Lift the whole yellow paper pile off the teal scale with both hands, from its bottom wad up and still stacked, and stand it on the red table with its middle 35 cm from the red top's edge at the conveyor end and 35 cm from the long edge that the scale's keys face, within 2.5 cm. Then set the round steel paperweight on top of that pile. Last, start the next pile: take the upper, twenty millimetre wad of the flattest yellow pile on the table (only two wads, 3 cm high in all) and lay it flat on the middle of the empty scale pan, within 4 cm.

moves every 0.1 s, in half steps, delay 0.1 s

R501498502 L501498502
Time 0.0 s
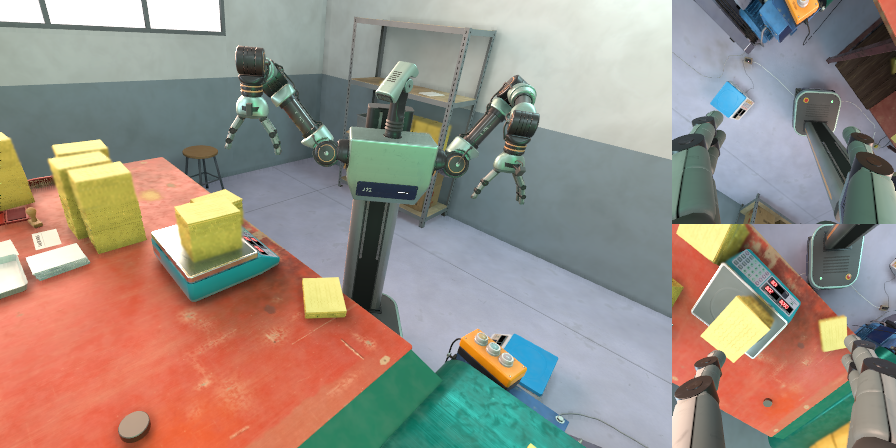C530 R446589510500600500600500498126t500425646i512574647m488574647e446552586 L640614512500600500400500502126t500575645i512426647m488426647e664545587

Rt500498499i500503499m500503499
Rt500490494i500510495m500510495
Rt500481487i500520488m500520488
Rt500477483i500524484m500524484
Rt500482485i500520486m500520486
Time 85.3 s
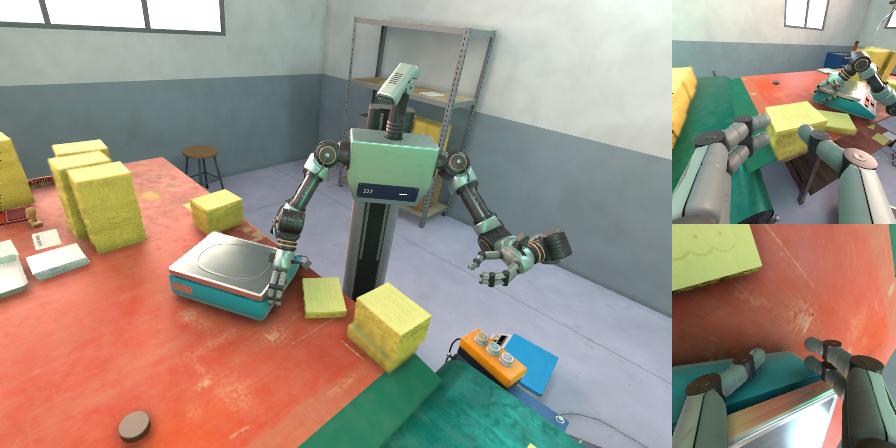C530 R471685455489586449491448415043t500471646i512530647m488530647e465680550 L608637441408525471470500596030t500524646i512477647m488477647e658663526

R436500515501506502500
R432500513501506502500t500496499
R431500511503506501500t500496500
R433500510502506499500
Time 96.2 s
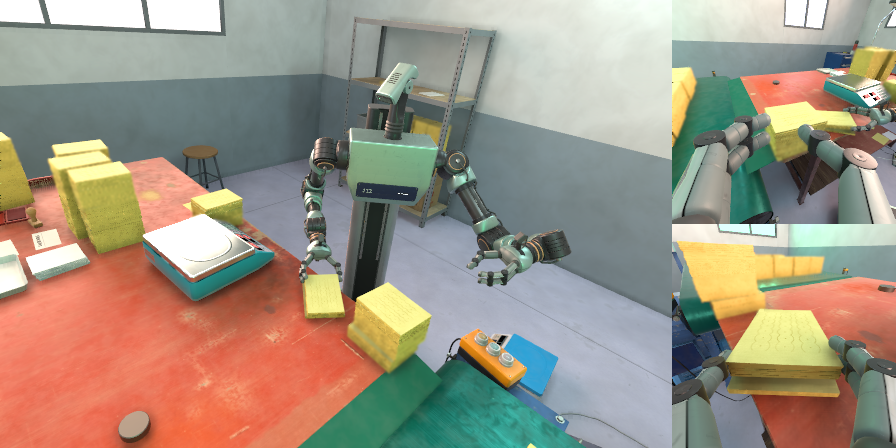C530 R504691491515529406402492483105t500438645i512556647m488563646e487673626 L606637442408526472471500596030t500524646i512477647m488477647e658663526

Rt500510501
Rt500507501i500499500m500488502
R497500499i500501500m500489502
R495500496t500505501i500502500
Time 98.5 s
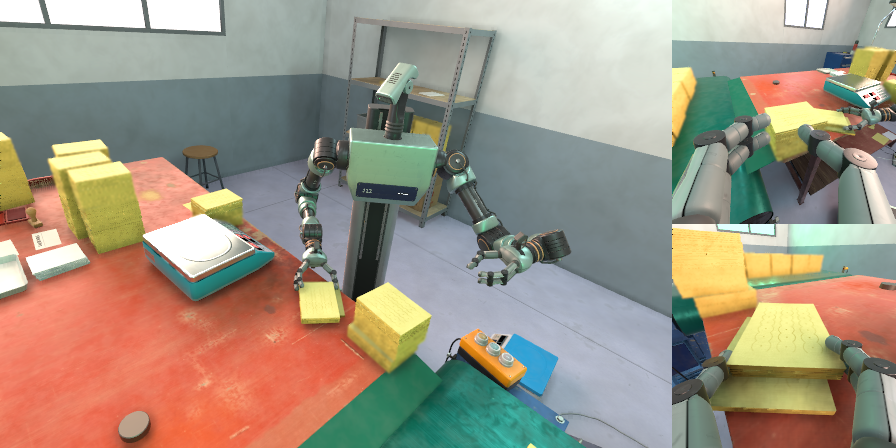C530 R501695485515529405402492482107t500436645i512554648m488567645e481677619 L606637442408526472471500596030t500524646i512477647m488477647e658663526

Rt500487499i500517499m500510499
Ri500517498m500505500
Ri500509498
Ri500505498
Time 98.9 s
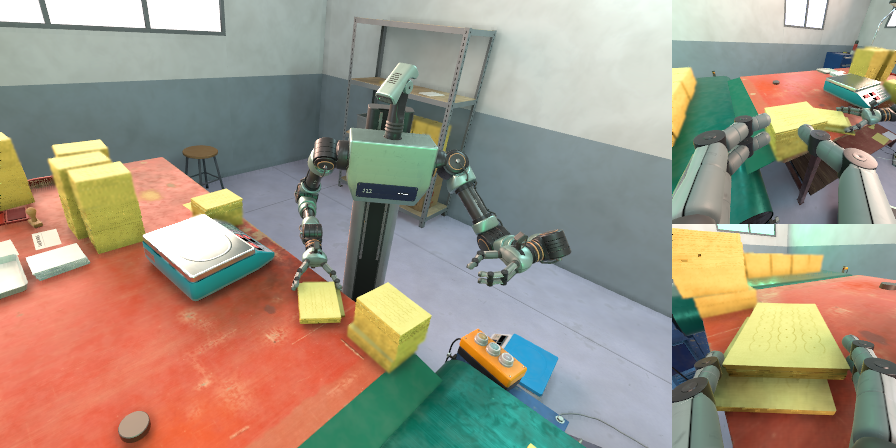C530 R501695485515529405402492482126t500423645i512574647m488577645e481677619 L606637442408526472471500596030t500524646i512477647m488477647e658663526

hold
hold
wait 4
R500498500503500501500
R500498500504500499500
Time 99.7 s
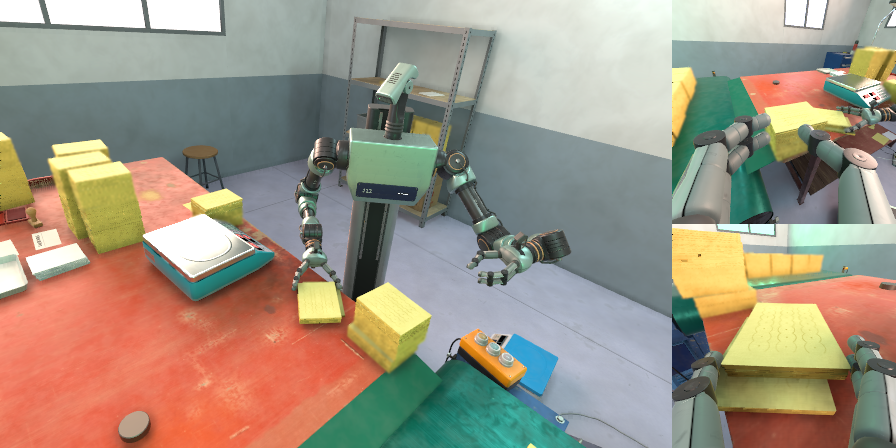C530 R501695485515530406402492482126t500423644i512576645m488577645e481677619 L606637442408526472471500596030t500524646i512477647m488477647e658663526

R500498500508500497500
R500498500512502497500
R499498498517504496500
R499498498518502498500
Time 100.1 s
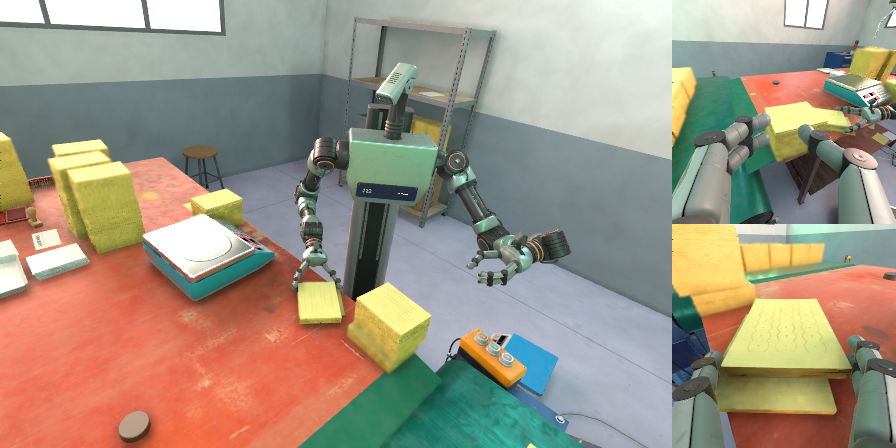C530 R501695485514536408402496483126t500423644i512576645m488577645e481677618 L606637442408526472471500596030t500524646i512477647m488477647e658663526

R500498500517502496500
R500498500515502497500
R500500500511502498500
R500498500506500498500
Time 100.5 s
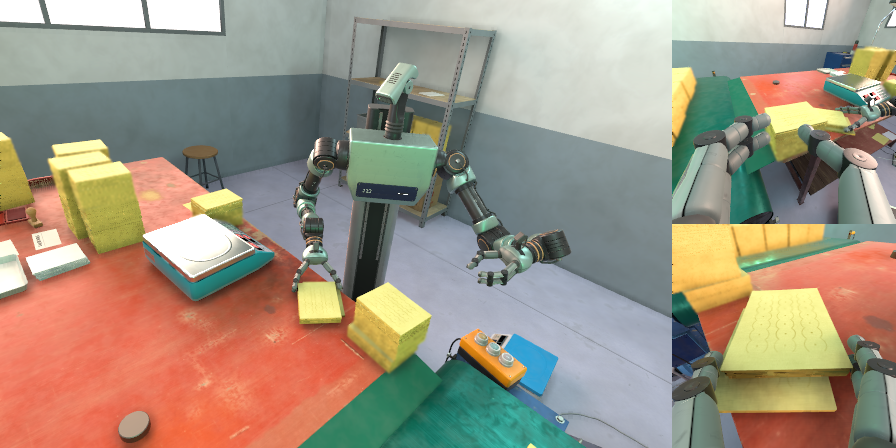C530 R501696484513547413401499484126t500423644i512576645m488577645e480680614 L606637441408526472471500596030t500524646i512477647m488477647e658663526

hold
hold
R498502501t500506501i500496501m500495501
R496504501t500514501i500488501m500487501
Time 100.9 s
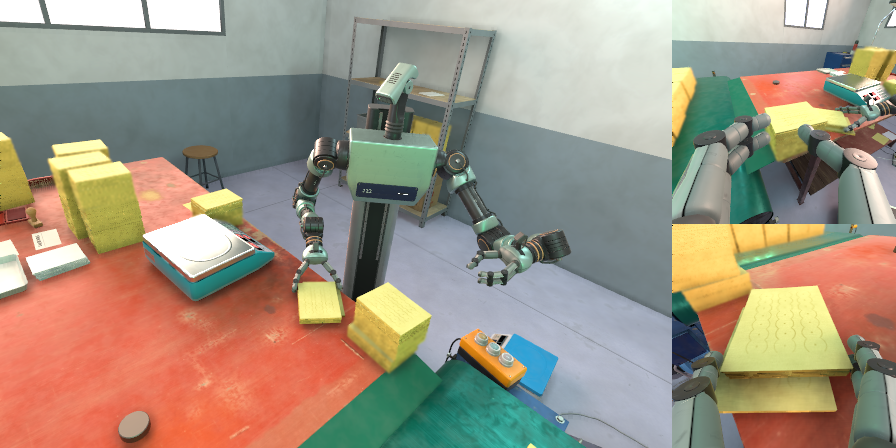C530 R501696484514548414401500484126t500423644i512576645m488576645e479680612 L606637442408526472471500596030t500524646i512477647m488477647e658663526

Rt500514501i500490501m500489501
Rt500502500i500487500m500501500
Rt500507504i500492503m500493503
Rt500519506i500485505m500483505
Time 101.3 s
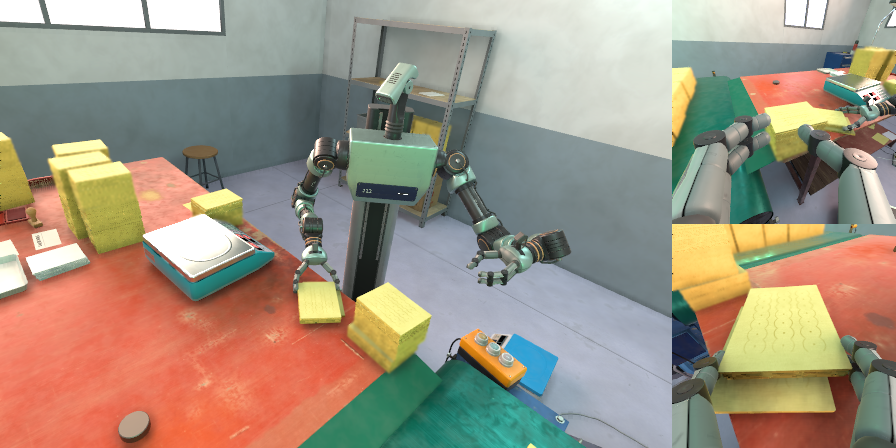C530 R500696484514548414401500484122t500430645i512568645m488570646e478680612 L606637442408526472471500596030t500524646i512477647m488477647e658663526

Rt500531505i500479505m500475504
Ri500477505m500477504
Ri500476503m500476503
Ri500476503
